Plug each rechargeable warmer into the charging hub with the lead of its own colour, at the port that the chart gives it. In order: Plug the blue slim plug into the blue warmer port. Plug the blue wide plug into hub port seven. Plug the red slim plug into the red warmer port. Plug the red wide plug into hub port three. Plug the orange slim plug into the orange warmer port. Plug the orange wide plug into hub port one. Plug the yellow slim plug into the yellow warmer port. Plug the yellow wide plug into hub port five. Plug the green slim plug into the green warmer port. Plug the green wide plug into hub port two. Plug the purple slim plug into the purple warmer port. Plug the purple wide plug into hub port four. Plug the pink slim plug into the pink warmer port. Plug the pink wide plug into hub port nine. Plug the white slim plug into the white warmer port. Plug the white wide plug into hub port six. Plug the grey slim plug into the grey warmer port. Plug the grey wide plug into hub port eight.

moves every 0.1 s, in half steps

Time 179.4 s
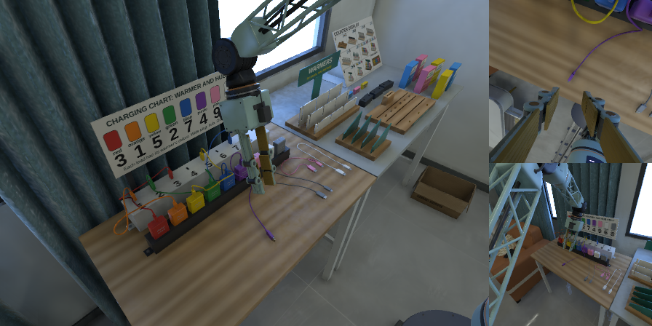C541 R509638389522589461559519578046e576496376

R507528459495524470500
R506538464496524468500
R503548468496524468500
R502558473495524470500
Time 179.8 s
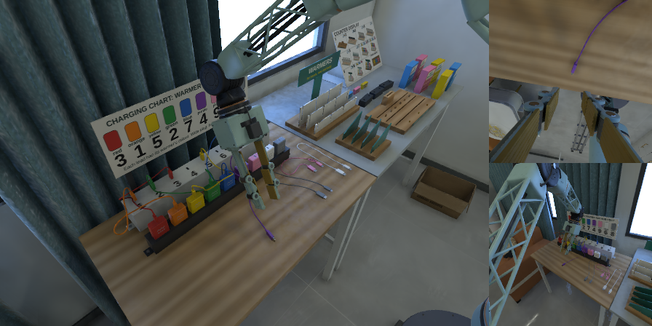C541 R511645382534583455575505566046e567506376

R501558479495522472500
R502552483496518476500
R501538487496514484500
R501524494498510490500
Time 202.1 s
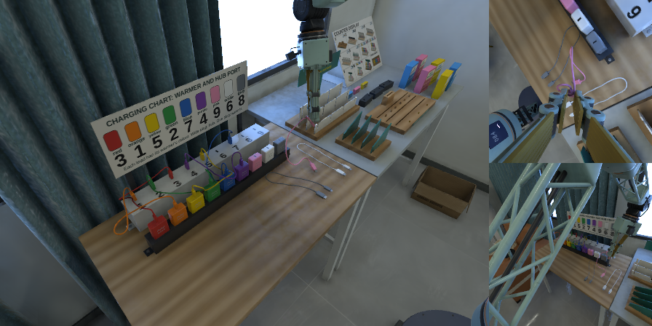C541 R555630463507593464497536593012e611493413

R452488481502476534500
R452492479502476534500
R452492479502478534500
R452492479502478534500
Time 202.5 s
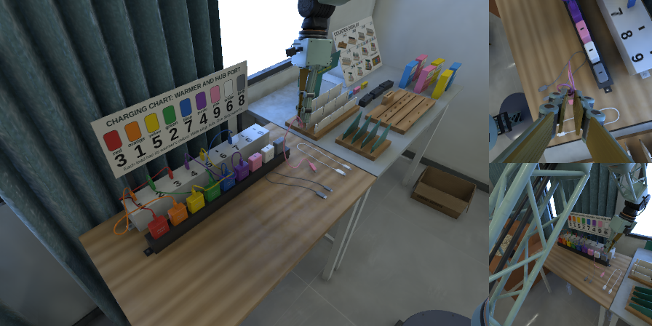C541 R545628459492594466473531591012e614488409

R449494477502478534500
R448496473503476536500
R443508468503476536500
R438518464502476534500
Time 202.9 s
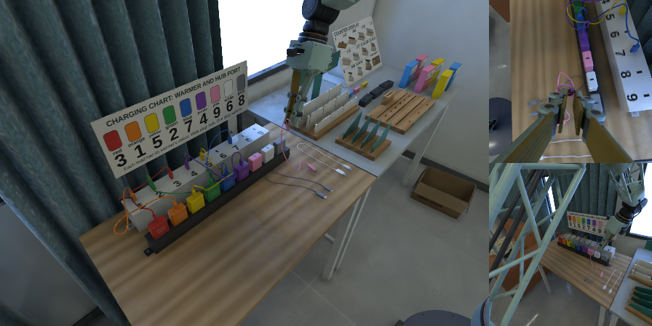C541 R536628454479591465453522586012e615485407

R430534455502478534500
R424542448500478535500
R424548450502480533500
R427548462501482531500
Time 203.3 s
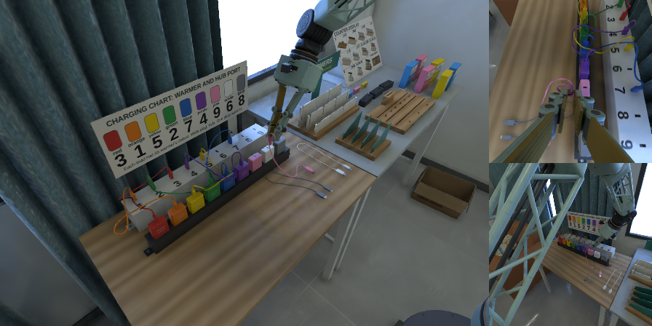C541 R519637443464585461435507575012e609489407

R438544480501486522500
R449540500500492516500
R464532511
R475526516
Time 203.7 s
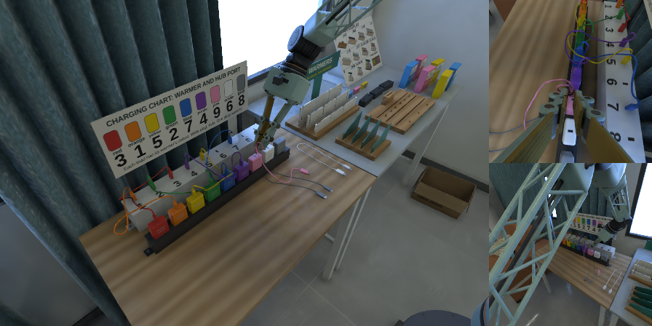C541 R510644443459581459430501571012e603497411

R486516512
R495510505500500502500
R498504500
hold
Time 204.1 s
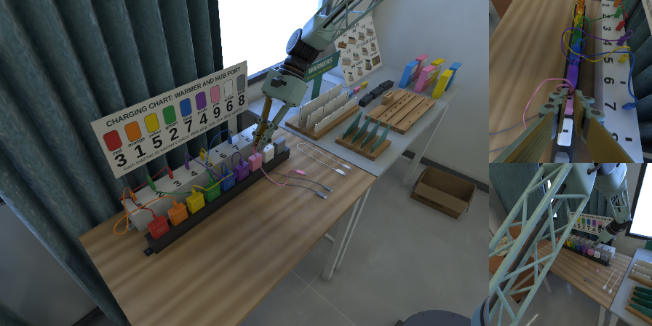C541 R508646445458581459430500571012e602500412

R500500500
hold
hold
R500500500497500497500
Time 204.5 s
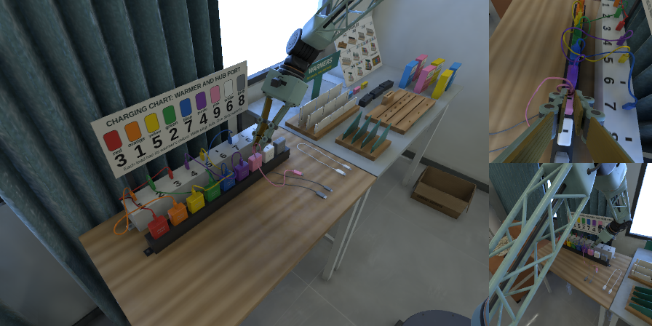C541 R508646445458581459430500571012e602499412

R500500502492500494500
R499502502487500489500
R499504502485500487500
R496504501487500487500
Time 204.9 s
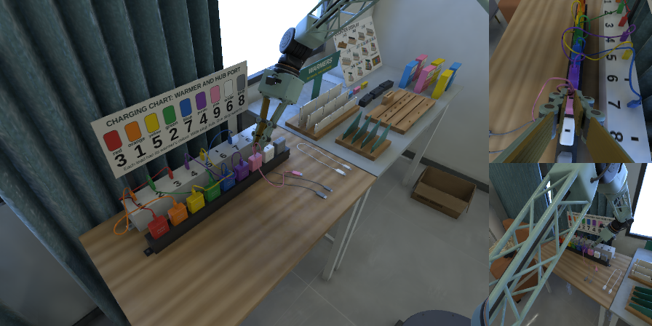C541 R508646445465581452431512571012e600504415

R498502500490500492500
hold
R500502500498500500500
R500498500
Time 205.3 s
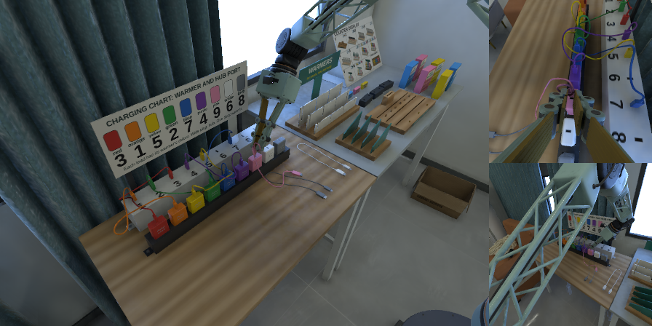C541 R508646445467580450431516571012e598508417

hold
hold
R500502500
R502506500
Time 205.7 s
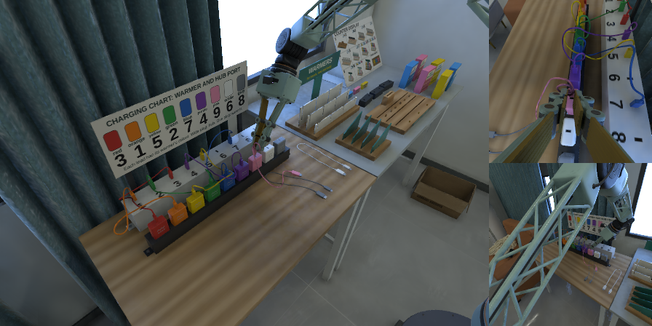C541 R508646445467580450431516571012e598507417

R502512500
R502514500
R500512500
R500512500
